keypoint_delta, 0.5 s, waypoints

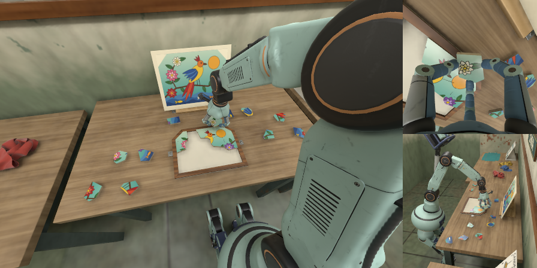R 67 507 429, -2 99 17, 92 -5 39, 46, tips 0 -31 146, 28 16 146, -26 15 146. Base. Head -10 55. Camera 561, 0 82 57, 100 0 0

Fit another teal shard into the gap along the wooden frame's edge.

R410506439507491544487505474t500521492i472483486m526487487 E500500
